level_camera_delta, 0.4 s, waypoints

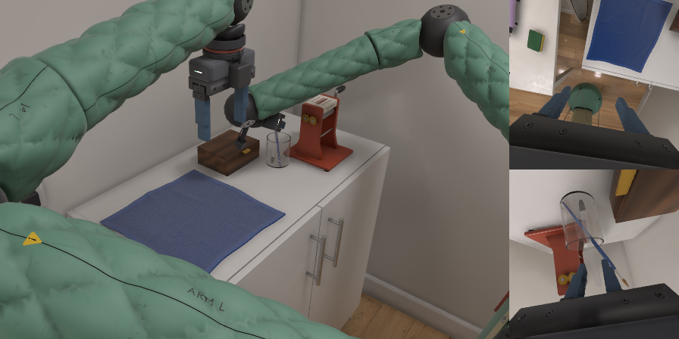R 77 585 1225, 45 51 73, -85 0 53, 28. L -44 355 735, -1 100 1, 61 0 79, 82. Camera 717, 1 52 86, 100 -3 0

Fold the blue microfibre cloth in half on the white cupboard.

R481476447493512510501 L493529499504500505446
